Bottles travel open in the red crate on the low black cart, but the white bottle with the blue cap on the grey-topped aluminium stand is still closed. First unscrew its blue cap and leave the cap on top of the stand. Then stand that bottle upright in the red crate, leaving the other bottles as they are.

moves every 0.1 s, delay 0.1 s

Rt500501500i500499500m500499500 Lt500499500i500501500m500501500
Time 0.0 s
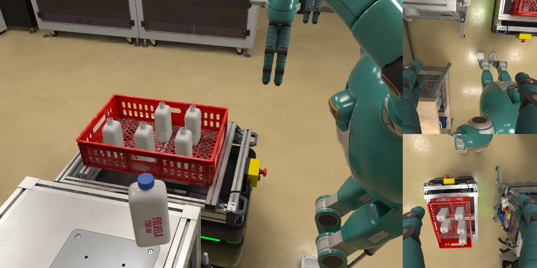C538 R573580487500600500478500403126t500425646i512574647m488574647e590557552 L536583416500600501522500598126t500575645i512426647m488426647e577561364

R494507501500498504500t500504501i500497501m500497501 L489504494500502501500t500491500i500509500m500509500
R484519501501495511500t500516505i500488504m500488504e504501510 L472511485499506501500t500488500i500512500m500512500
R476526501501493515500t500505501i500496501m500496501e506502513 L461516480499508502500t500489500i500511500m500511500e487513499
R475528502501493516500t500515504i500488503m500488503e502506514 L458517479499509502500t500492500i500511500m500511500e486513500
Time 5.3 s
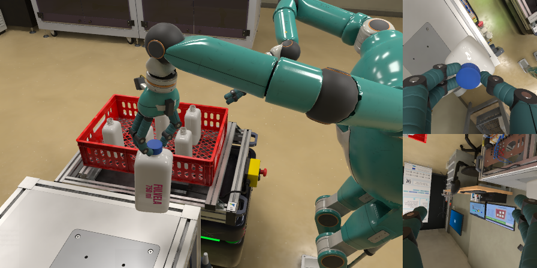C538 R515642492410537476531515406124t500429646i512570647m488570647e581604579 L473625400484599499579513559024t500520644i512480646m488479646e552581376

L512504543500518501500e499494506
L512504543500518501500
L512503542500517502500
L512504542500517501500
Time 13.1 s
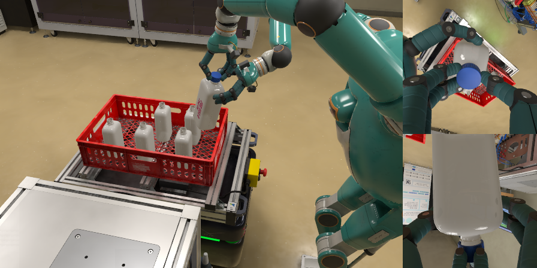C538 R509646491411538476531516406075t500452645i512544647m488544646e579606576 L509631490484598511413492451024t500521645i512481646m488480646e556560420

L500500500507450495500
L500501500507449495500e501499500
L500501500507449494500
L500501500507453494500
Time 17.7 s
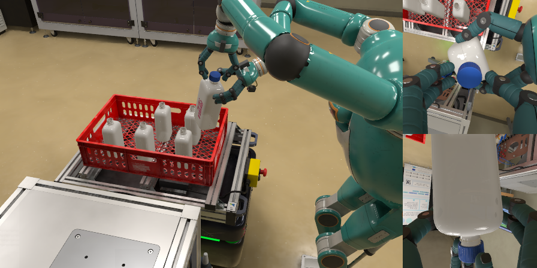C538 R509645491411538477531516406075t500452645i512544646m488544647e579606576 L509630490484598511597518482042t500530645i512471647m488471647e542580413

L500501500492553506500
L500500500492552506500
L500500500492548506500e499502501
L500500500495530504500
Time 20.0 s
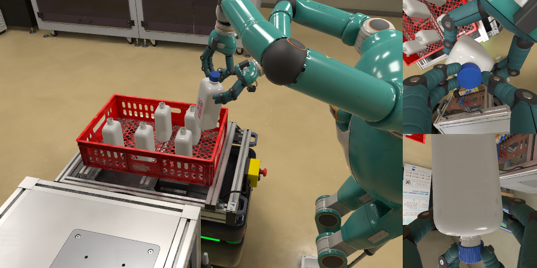C538 R509645491411538476531516406075t500452645i512544646m488544647e579606576 L509630490484598511579519441025t500522645i512480646m488481646e541583413

L500500500508447494500
L500500499508447494500
L500499500508448495500t500476490i500518493m500520492e504493499
L500499500508448495500t500477490
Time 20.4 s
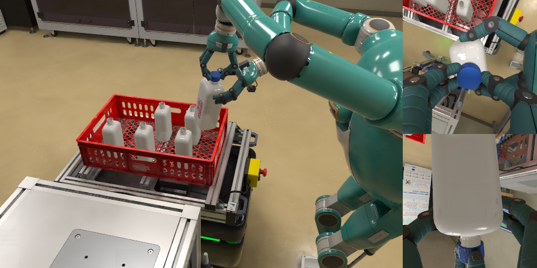C538 R509645490411538476532516406075t500452645i512544646m488544647e579606576 L509630490485598511597513518025t500522645i512480646m488480646e542580413

L500499500508447494500t500478491i500517494m500519493
L500499499508447494500e505491499
L500500499508448494500
L500500499508448494500t500476490i500518493m500520493
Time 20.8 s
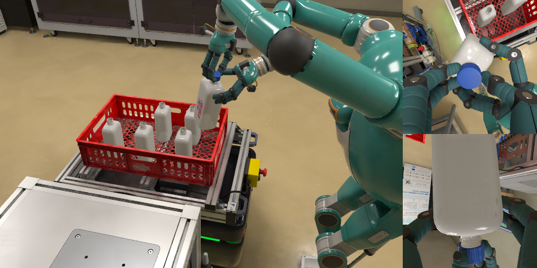C538 R509645490411538476532516406075t500452645i512544647m488545646e579606576 L509630490485598511556500583025t500522645i512480646m488480646e544577413

L500501500508448494500t500473488i500521492m500523491
L500500500508447494500t500478491i500517494m500519493e505491502
L501500500507448494500t500475489i500519493m500522492
L501499499507448494500t500478491i500517494m500519493
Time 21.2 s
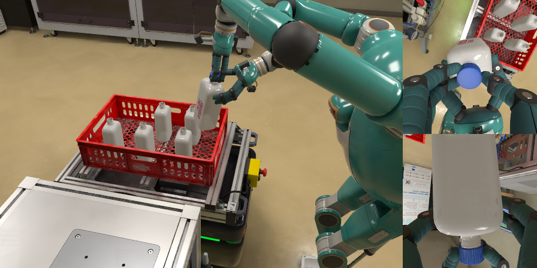C538 R509646490411538476532516406075t500452645i512544646m488544646e579606576 L509630490485598512480485597024t500522645i512480646m488480646e546574413

L500500500508447494500
L500500500508447494500t500475489i500519492m500522491e506490503
L501500500507448494500t500472487i500522491m500524490
L501500500507448494500t500475489i500519492m500522491
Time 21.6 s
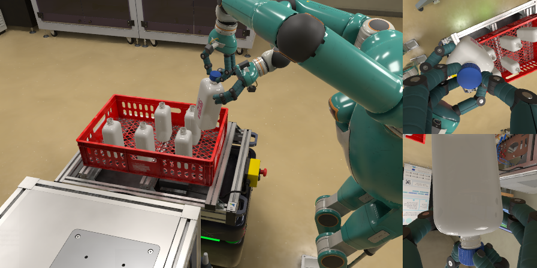C538 R509646491411538476532516406075t500452645i512544646m488545646e579606576 L509630490484598511416481551024t500522645i512480646m488481647e548570414

L501502500508448494500m500521492
L500500500508448494500
L500500499508448494500t500478491i500517494m500519493e508489505
L501500500508447494500
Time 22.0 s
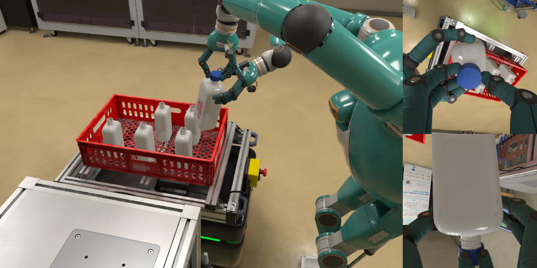C538 R509646491411538476531516406075t500452645i512544647m488544646e579606576 L509630490484598511404487474024t500522645i512481646m488481647e550566416

L501500500508447494500
L500500500508448494500
L500501500508448493500t500475489i500519492m500522492
L501500500508447493500t500476490i500518493m500520492
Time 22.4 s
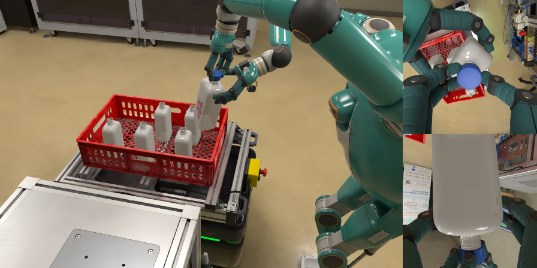C538 R509646491411538476531516406075t500452645i512544647m488544646e579606576 L509629490484598511451502413025t500522645i512480646m488480647e554562418

L501499500507451494500t500473488i500521492m500523491
L501498500504470497500t500471486i500523490m500525489e508492507
L501497500t500469484i500524489m500527488
Lt500471486i500522490m500525489
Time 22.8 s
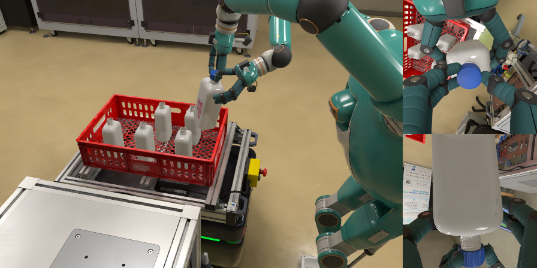C538 R509645491411538476531516406075t500452645i512544647m488544646e579606576 L509629490484598511515513402024t500522645i512481646m488481647e557558420

L500498499500500500500t500477490i500518493m500520492
Lt500479492i500517494m500519493
L500500500
Rt500534495i500472495m500472495 L500498500500501500500t500480492i500515494m500517494
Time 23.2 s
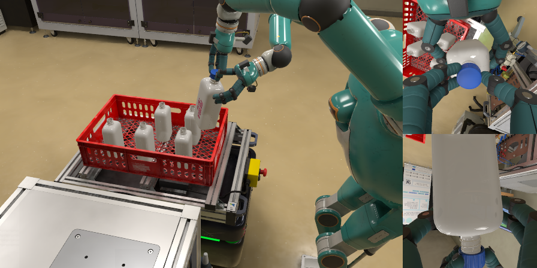C538 R509645491411538476531516406075t500452645i512544647m488544646e579606576 L509628490484598511516514402024t500522644i512480646m488480647e558558420

Rt500528497i500476496m500476496 L502489499499506500500t500483494i500513495m500514495
Rt500524498i500479497m500479497 L502481495498512501500t500486495i500511496m500513496
Rt500521499i500482498m500481498 L498486482498514501500t500488496i500510497m500511496
R500500502499501500500t500520499i500483498m500483498 L493498468497514501500t500489497i500509497m500510497
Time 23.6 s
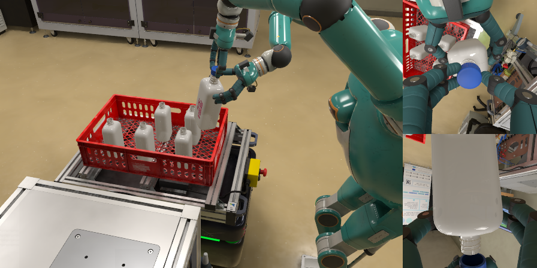C538 R509645491411538477531516406076t500451645i512544646m488544646e579606576 L510624489484598511507512401025t500523645i512480646m488480647e558557419

R495503516499506500500t500519499 L488510458497514500500t500490497i500508497
R491506532498512499500t500518499i500484498m500484498 L485517455497514500500i500507498m500509498
R490510543497515499500t500517499i500485498m500485498e510505513 L484520455497514500500t500490497e490517462
R491513548496516499500e511507513 L485519455497514500500m500508498e491519463
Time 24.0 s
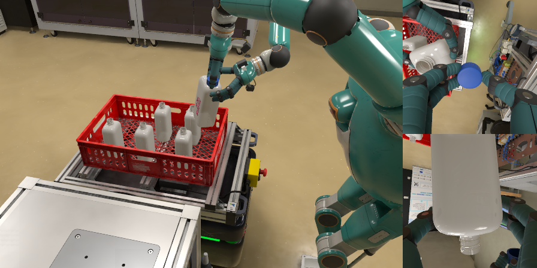C538 R507647498409539484523514404077t500450645i512544647m488544647e580607578 L505627472486598510486508401026t500523645i512480646m488480647e556559405

R492518549496517499500t500517500m500486499e511510513 L485520454497514500500t500491497i500507498
R494521548497517499500t500517500i500486499e510512511 L485520454497514500500
R496523547497517499500e509513510 L485520454497514499500
R497526546497517499500t500517500m500487499e508514509 L485520454497514499500i500506498
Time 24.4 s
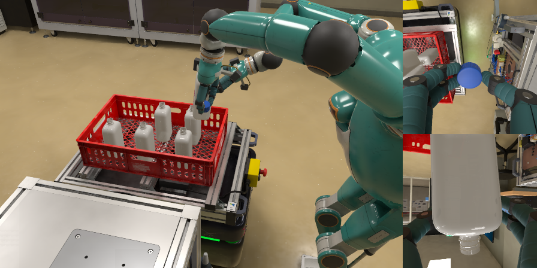C538 R503654519408540505498508400077t500449645i512544646m488544646e585611584 L499635452488599509465504407026t500523645i512480646m488480647e554567390

R499528544497516499500i500487499e508515508 L485520455497514500500
R500528543497515499500e508515507 L485519455498514500500
R502531543497516499500t500516500e507516506 L485521454498515500500
R503532541497515499500e506516505 L484521454498515500500
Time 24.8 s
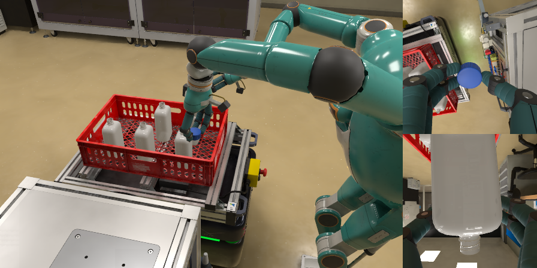C538 R502666540413542525474503403078t500449646i512544646m488544646e589618587 L492644431491599507445501416026t500523645i512480646m488480647e554574379

R504530537497514499500e506515504 L484519455498514500500i500507498
R505528533497513499500e505515503 L485521455497514500500t500489497i500508498m500509497
R503516519499508500500e502508501 L485523457497514499500t500488496i500509497m500510496
L484528459497514498500t500489497i500508498m500509497
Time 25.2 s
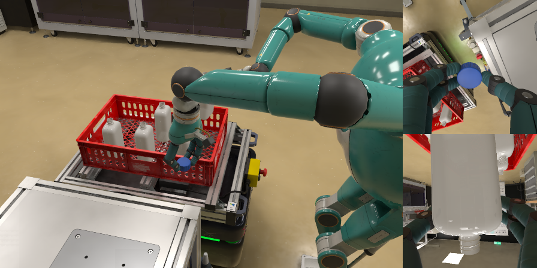C538 R504679557420545541454499411078t500449646i512544646m488544646e592624589 L486653411492600506428498430026t500523645i512480646m488480647e554581371

L484532465498514499500t500488496i500509497m500510496
L485537471497514498500
L487535480497509498500
L490531487498503498500t500489496i500508497m500509497
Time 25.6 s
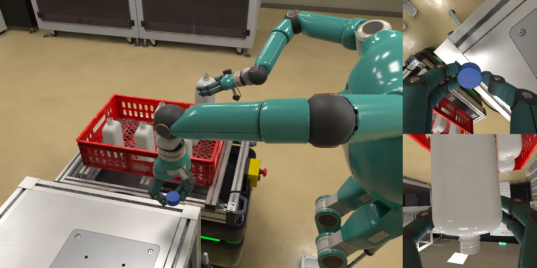C538 R504681558421545543452500412078t500449646i512544646m488544646e591625589 L479667395497600503415499447026t500523645i512480646m488480647e550591371

L493524491t500490497i500507498m500508498
L494518492499499499500t500491497i500506498m500507498
L496513495499500499500
L497511497
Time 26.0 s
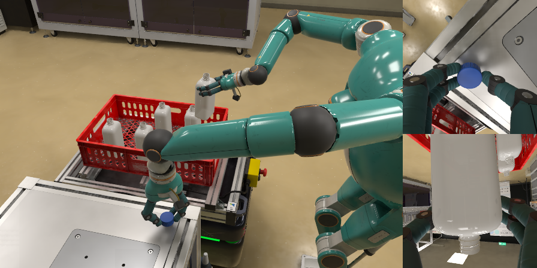C538 R504681558421545543452500412078t500449646i512544646m488544646e591625589 L475679390500600501414500449026t500523645i512480646m488480647e546598374

hold
L500502499
hold
hold
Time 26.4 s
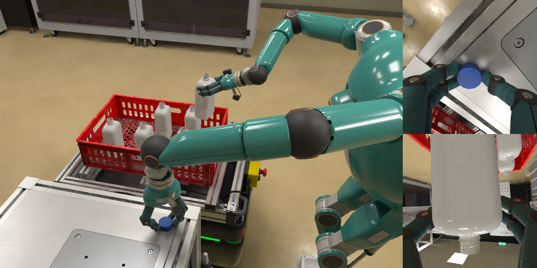C538 R504681558421545543452500412078t500449646i512544646m488544646e591625589 L475681390500600500414500450026t500523645i512480646m488480647e545600375

L500503499t500490497i500508498m500509498
R500500500 L500505499t500488496i500509497m500510497
Lm500511497
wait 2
L500503499t500494499i500505499m500505499
L500501499t500501500i500501500m500501500
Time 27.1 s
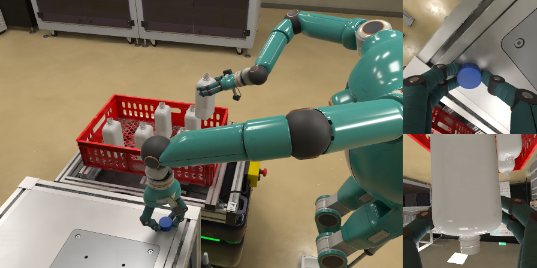C538 R504681558421545543452500412078t500449646i512544646m488544646e591625589 L475681390500600500414500450026t500523645i512480646m488480646e545600375

L500500499t500502500i500498500m500498500
L500498499t500503500i500497500m500497500
L502490500t500503500i500496500m500496500
L505480501t500507500i500491500m500490500
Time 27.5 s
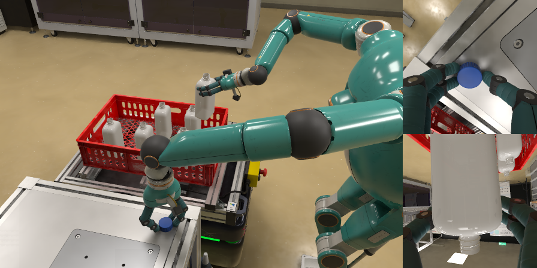C538 R504681558421545543452500412078t500449646i512544646m488544646e591625589 L475681389500600500414500450031t500526645i512477646m488478647e545600375

L511471502t500510500i500488500m500487500
L516467503e514476488
L522466504e518475486
L526466504
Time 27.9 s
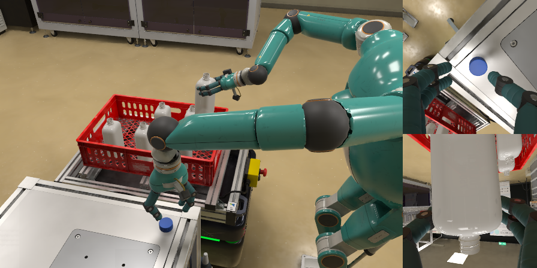C538 R504681558421544543452500412078t500449646i512544646m488544646e591625589 L480668390500600500414500450052t500535645i512466647m488466647e550592371

L527468504
L526471504
L516482503
L505494501
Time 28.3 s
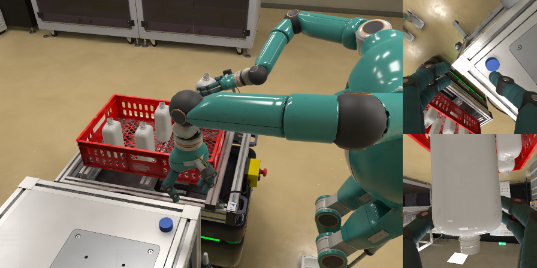C538 R504681558421545543452500412078t500449646i512544646m488544646e591625589 L492654392499600500414500449054t500536645i512465647m488464647e559584363

hold
hold
R499514499499497499500
R498530498498494498500
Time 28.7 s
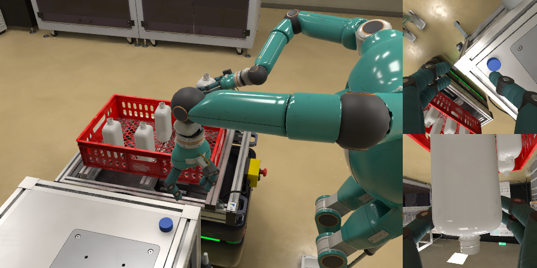C538 R504681558421545542453499412078t500449646i512544646m488544646e591625589 L492654392500600500414500449054t500536645i512465647m488464647e560584362

R498540498
R499541499499498500500
R500542499e498523493
R500541500e497523491
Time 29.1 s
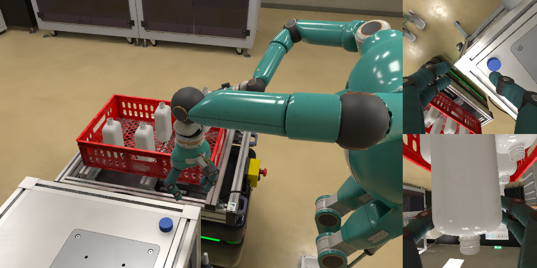C538 R503699557420547537457498410078t500449646i512544646m488544646e592634588 L492654392500600500414500449054t500536645i512465647m488464647e560584362

R500542500e497525489
R501542500
R501541500
R500538500
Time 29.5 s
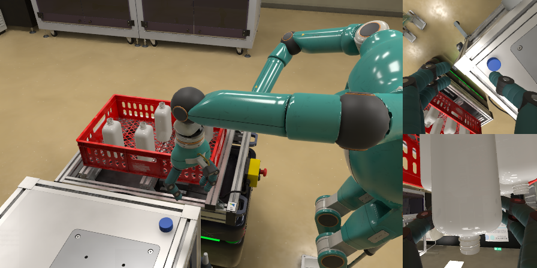C538 R503717557420547537458498409078t500449646i512544646m488544646e591645583 L492654392500600500414500449054t500536645i512465647m488464647e560584362

R500531500
R501525500
R501519500e498509492
R501515500
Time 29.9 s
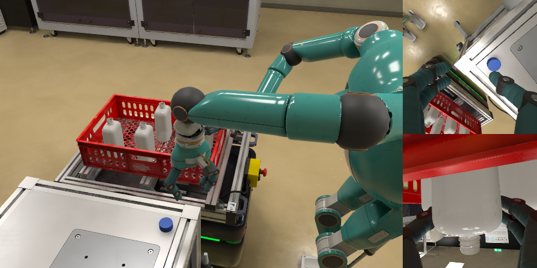C538 R504730557420547537458498409078t500449646i512544646m488544646e591654578 L492654392500600500414500449054t500536645i512465647m488464647e560584362

R500511500
R500510500
hold
R501502500
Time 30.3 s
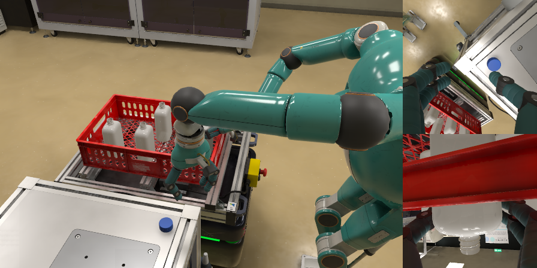C538 R503734557419546537458498409078t500449646i512544646m488544646e591657575 L492654392500600500414500449054t500536645i512465647m488464647e560584362

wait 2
R500501500t500512500i500490499m500490499
R500500500t500504500i500497500m500497500
R500499500t500499500i500501500m500501500
R500497500t500498500i500502500m500502500
R500488500t500497500i500503500m500503500
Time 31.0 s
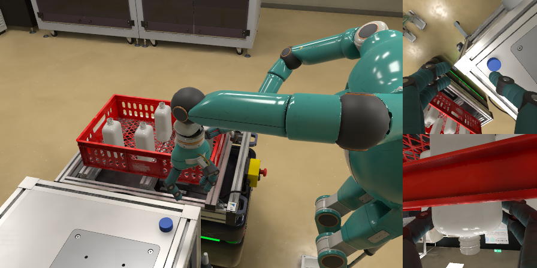C538 R503734557420547537458498409080t500448645i512545646m488546646e591657575 L492654392500600500414500449054t500536645i512465647m488464647e560584362

R500478500t500496500i500504500m500504500
R503468499t500490500i500513500m500512500
R508462497t500493500e502474517
R513458494t500497500i500508500e503473517
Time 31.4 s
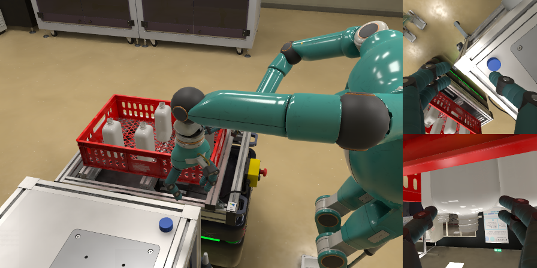C538 R504726557420547537458498409092t500442646i512551647m488551647e591652579 L492654392500600500414500449054t500536645i512465647m488464647e560584362

R518459491t500501500e505476516
R521461490e506478514
R519463490
R512477494
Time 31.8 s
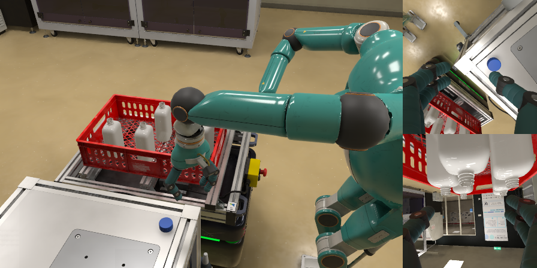C538 R512708553420547536458498409101t500440646i512559647m488559646e593641587 L492654392500600500414500449054t500536645i512465647m488464647e560584362

R504493498
hold
hold
hold
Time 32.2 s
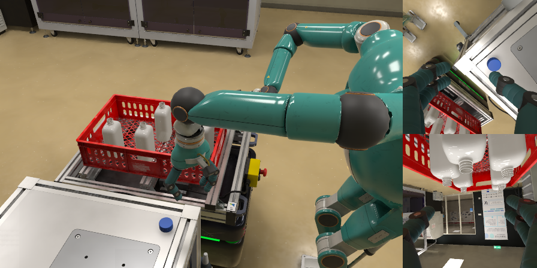C538 R515702552420547537458498409102t500440646i512559647m488559646e594638588 L492654392500600500414500449054t500536645i512465647m488464647e560584362

hold
hold
hold
hold
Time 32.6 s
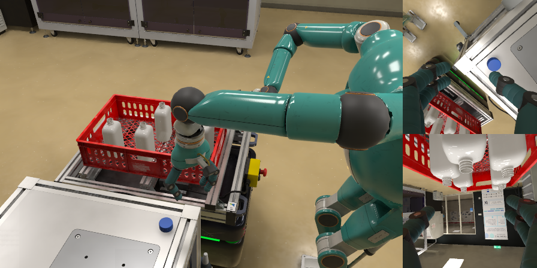C538 R515702552420547537458498409102t500440646i512559647m488559646e594638588 L492654392500600500414500449054t500536645i512465647m488464647e560584362

hold
hold
